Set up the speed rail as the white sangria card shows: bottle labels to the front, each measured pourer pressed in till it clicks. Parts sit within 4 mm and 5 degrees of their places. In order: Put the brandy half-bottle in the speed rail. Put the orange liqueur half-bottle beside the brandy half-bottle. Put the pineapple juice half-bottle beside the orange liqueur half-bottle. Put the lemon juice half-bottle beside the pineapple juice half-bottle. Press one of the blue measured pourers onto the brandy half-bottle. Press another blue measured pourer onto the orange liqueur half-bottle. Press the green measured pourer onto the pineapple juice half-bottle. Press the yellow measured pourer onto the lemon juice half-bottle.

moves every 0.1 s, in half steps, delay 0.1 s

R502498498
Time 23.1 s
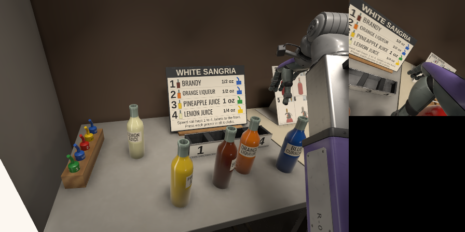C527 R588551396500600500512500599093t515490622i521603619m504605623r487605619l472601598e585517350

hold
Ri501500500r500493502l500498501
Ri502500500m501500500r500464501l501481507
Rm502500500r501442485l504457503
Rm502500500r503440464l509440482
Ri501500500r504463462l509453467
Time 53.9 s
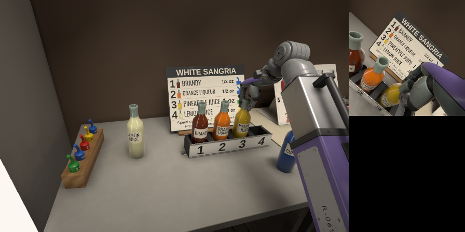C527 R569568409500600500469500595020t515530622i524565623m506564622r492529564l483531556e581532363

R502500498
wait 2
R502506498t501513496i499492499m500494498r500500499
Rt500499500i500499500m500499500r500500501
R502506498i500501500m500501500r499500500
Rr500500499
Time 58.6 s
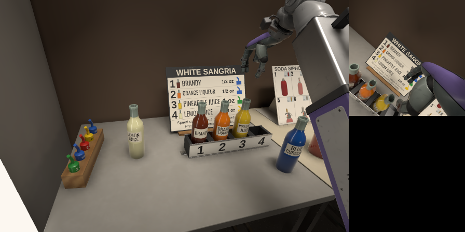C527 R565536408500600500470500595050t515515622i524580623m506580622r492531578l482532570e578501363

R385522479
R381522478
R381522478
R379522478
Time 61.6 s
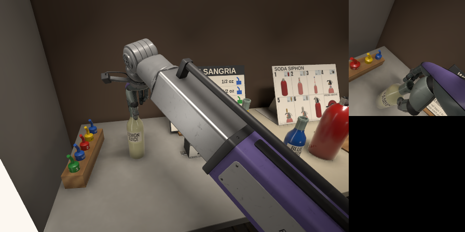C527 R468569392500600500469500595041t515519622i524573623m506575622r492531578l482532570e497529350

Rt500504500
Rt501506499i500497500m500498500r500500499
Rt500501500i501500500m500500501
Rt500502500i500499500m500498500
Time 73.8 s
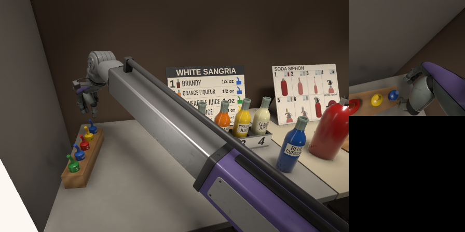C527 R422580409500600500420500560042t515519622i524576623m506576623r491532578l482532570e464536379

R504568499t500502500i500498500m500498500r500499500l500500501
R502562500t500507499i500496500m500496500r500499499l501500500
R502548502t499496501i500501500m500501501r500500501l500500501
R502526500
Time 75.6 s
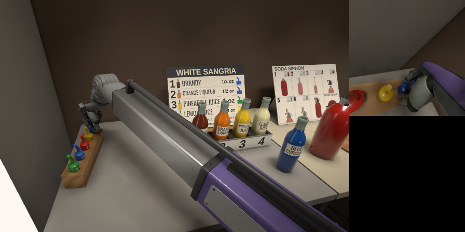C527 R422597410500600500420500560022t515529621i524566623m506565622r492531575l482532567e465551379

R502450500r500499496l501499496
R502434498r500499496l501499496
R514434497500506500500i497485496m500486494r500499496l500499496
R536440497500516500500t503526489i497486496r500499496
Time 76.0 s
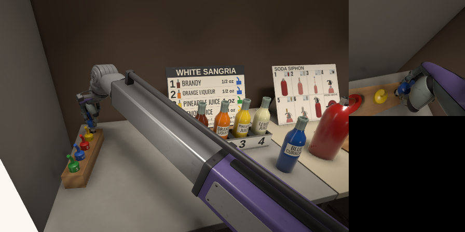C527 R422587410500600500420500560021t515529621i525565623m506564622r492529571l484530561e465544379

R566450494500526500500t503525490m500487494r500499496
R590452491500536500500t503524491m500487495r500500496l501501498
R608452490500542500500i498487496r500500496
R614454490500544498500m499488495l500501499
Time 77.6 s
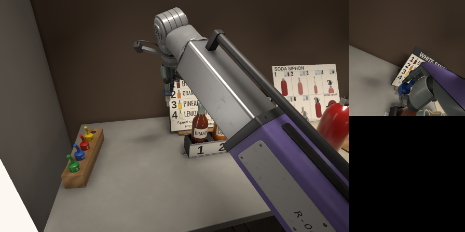C527 R499551402499600500513500599021t515529621i523565623m505564622r492528565l483531557e511514357

R608454488500542498500t503527489i498484496
R602466489500538498500
R584480491500532498500t503526490i498485496
R562490493500524498500t503525490
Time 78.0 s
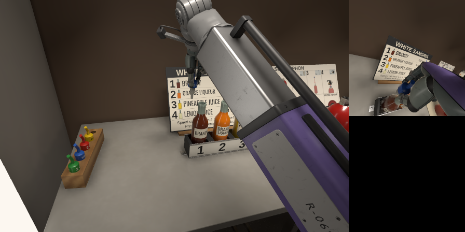C527 R519543400499600500539500592021t515529621i523565623m505564623r492528565l483531557e522507355

R540498496500514498500t502523491i499486496m501488495
R524500497500508498500i499487496m501489495
Rt502522492
hold
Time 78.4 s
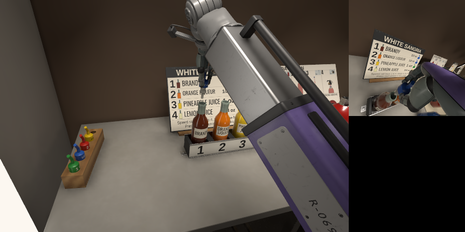C527 R526543399500600500548500588021t515529621i524565623m506565623r492528565l483531557e527507355

Rt503524491i497487497m499488495
Rt503526490i497486497m499487495
hold
R504502497
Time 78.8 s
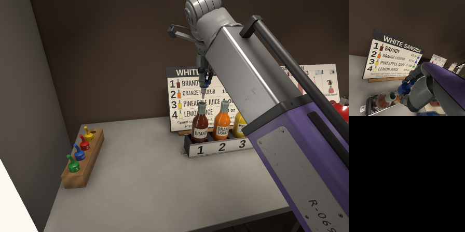C527 R526543399500600500548500588021t514529622i523565623m506564623r492528565l483531557e527507355

R505520497t503524491i498486496m500488495
R505540495t503522491i499487496m500489495
R503554495t503521493i499488497m500489496
R504558497t503520493m500490496
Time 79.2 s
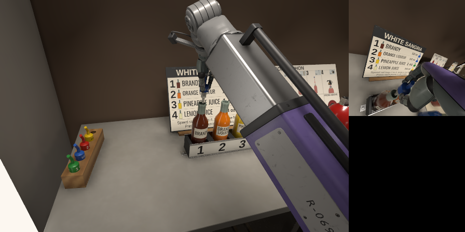C527 R526548398500600500548500588021t514529621i524565623m506564623r492528565l483531557e527510354

R502552500t503522492m500489496
R502544500
R502538498
R504532497
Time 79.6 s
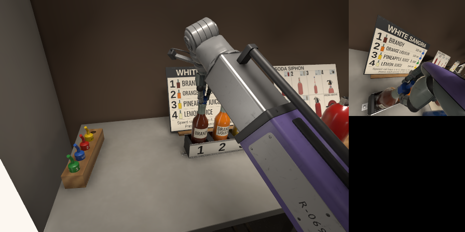C527 R526557398500600500548500588021t515529621i524565623m506564623r492528565l483531557e528519354

R502526500i497487496
R502524502t503525490m499487495
Rt503528488i497484495m499485493
Rt504532486i498482495m499484493
Rt504533485i497481495m500483493
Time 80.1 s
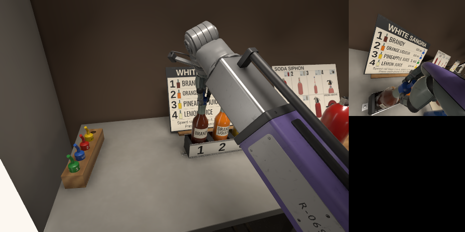C527 R526558398500600501548499588020t515529621i524565623m505564622r492528565l483531557e528521353

R502514500m500483493
R502504500i497481494
R502496500t504531485m499483492
R502492500t504530487i498483495m500484493
R502490500t504528488i497485496m500486494
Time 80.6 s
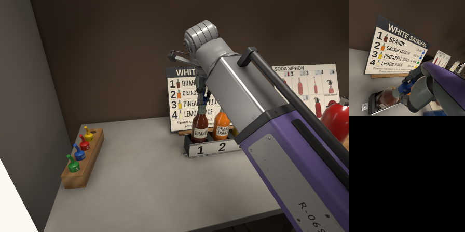C527 R526558398500600501548500588021t515529621i525565623m505564622r492528565l483531557e528521353

R502488500t504527489i497486496m500487494
Rt503525490i497487496
Rt503523491i498487497m500488495
Rt503522492i498487497m501489495
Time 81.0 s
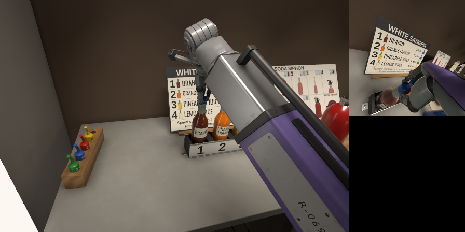C527 R526557398500600500548500588021t515529621i524566623m505564623r492528565l483531557e527520353

hold
Rt503522492i498488497
Rt503521492
Rm499489496
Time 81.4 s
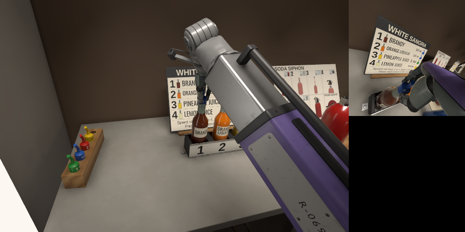C527 R526557398500600500548500588022t515529621i525566623m507565623r492528565l483531557e527520353

Rt502516495i498491498m499492497
R502500498t500505499i499497500m500497499r500500499
R502506498t500499500i500501500m501500500r500500501
R504506497m501501500r499500500
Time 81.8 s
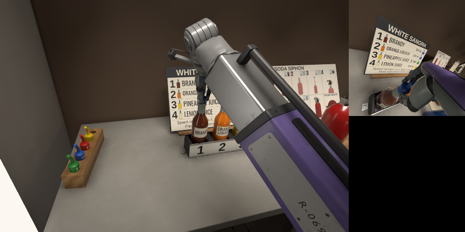C527 R526557398500600500548500588023t515528622i525566623m506565623r492528565l483531557e527520353

Rt500499500i500501500r500500499
Ri500503500m500501500r500500499
R500496498t500497500i500506500m500503500
R502476498t500494500i500507499m500507499r500500503l500500503
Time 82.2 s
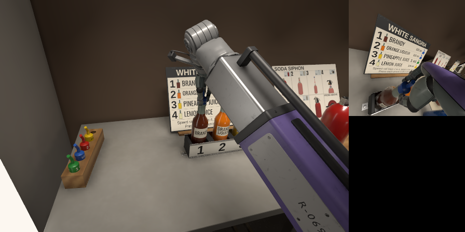C527 R526558398500600500548500588026t515527622i525569624m507567623r492528565l483531557e528521353

R502450498t500492500i499506499m500511499r500501506l500500504
R502428500i499503499m500508499l500500509
R498420500t500497500m500503500l500500505
R484430501500494500500r499501503l500500506
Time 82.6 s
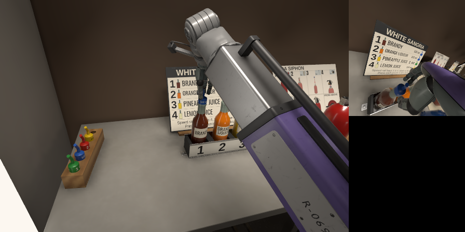C527 R526550398500600500548500588042t515520622i524576623m507577622r492529570l483531562e527514354

R464450503500484500500m500498501r499501503l500500505
R433476500500474500500r499501503
R405498494500468500500r500501503
R388520483500464500500r500501503l500501502
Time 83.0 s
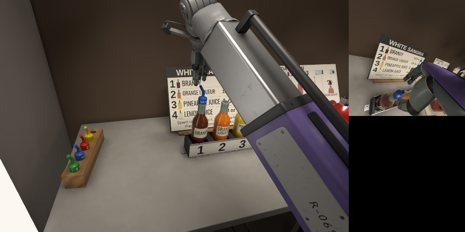C527 R519540399500600500540500592043t515519622i524576623m507576623r491530575l482530567e523505354

R388534472500464500500
R393542465500464502500
R394548463498464502500l500501501
R398552462498464502500l500501501
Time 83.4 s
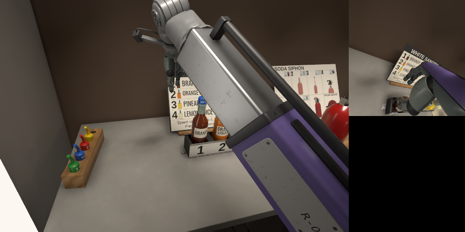C527 R498546394501600500518500598043t515519622i524576623m507576623r491531578l482531569e510509350

R398552460500462502500l500501501
R398552460500462502500
R396552461500462502500
R396550463498464502500
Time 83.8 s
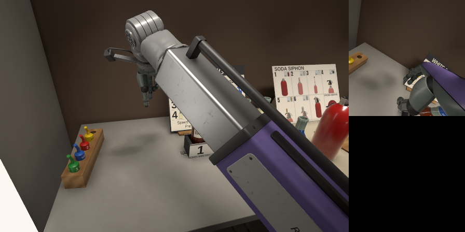C527 R477556387501600500493500600043t515519622i524576623m507576623r491531578l482532570e499518344

R394548463498464502500
R393546465498464502500
R393546465500464502500
R393546465500464502500
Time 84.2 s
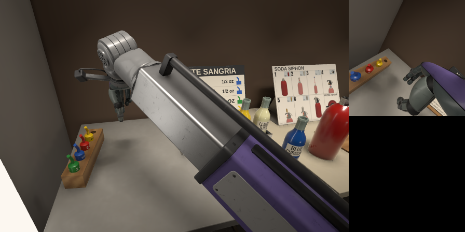C527 R457565380501600500470501595043t515519622i524576623m507576623r491531578l482532570e486525341

R395546465500464502500
R403542467498466502500
R417536473499470504500
R439528480501478504500
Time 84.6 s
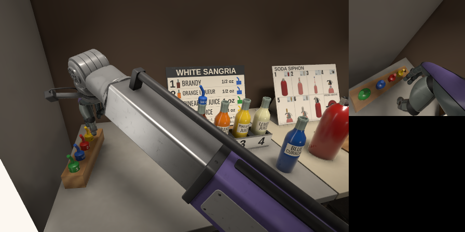C527 R436574374501600500448501586043t515519622i524576623m507576623r491531578l482532570e473532338

R460518486500486502500
R480510490500492502500
R491506494
R498502498500498502500
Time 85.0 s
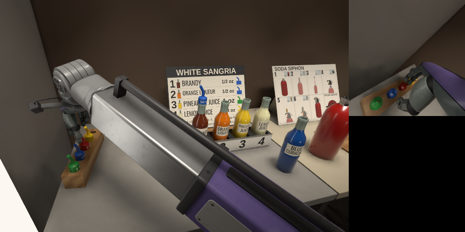C527 R427578371501600500439500579043t515519622i524576623m507576623r491531578l482532570e467536338

hold
hold
R502498500
hold
R502510500t500503500i500497500m500498500
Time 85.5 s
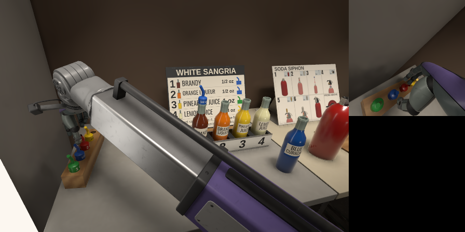C527 R426579370500600500438500579043t515519622i524576623m507576623r491531578l482532570e467537338

R502532500t500506499m499496499r500500499
R502554500t500501500i500499500m500498500
R502568500t500502500i500499500m500498500
R502568500t500499501m500501500
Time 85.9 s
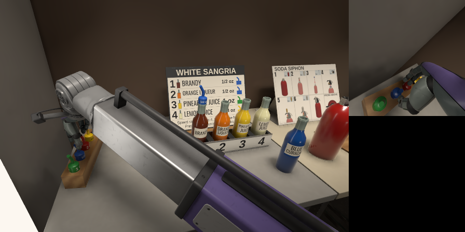C527 R426586370500600500438500579037t515522621i524574623m506573623r491532578l482532570e467541337

R502558500
R502536500
R502518500
hold
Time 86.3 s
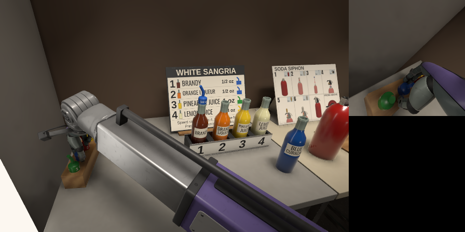C527 R426596370500600500438500579037t515521622i524573623m506574623r491532578l482532570e467551337

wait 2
Rt500504500i500497500m500497500
Rt500506500i500494500m500493500
Ri500491500m500490500
Rt500505500i500496500m500495500
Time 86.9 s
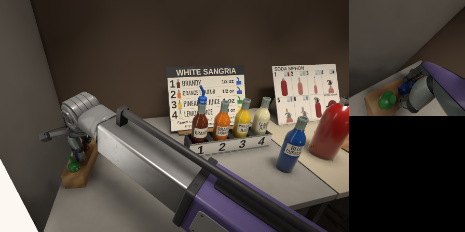C527 R426597370500600500438500579031t515525622i524570623m506571623r491532578l482532570e467552337

Rt500505500i500496500m500496500
Rt501511497i499495499m500495498r500499498l501500499
Rt502521492i498489498m499489496r500499496l501499496
Rt503527488i498486496m499486494r500499496l502499496
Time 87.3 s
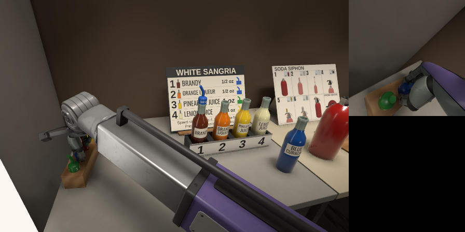C527 R426596370500600500438500579024t515528623i524566623m506566623r491531578l482532570e467552337

R502488500t503525489r500499496l502499496
R500472502t502525490i498485496m500485494r500499496l502500496
R500452502r500499496l501499496
R500436502i498485496r500499496l501499496
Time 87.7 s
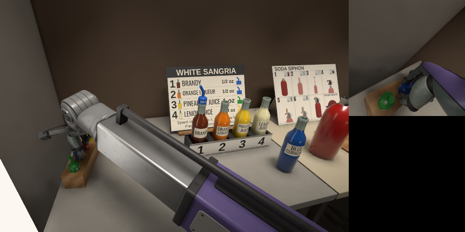C527 R426595370500600500438500579021t515529622i524565623m506566623r492530573l483531564e467550337

R514434499500498500500r500499496l500499496
R536440498500496500500t503524491i498487497m499486495r500499496
R565448497t503523492m499487495r500499496
R589448498t502522492i497488497r500500496l501501499
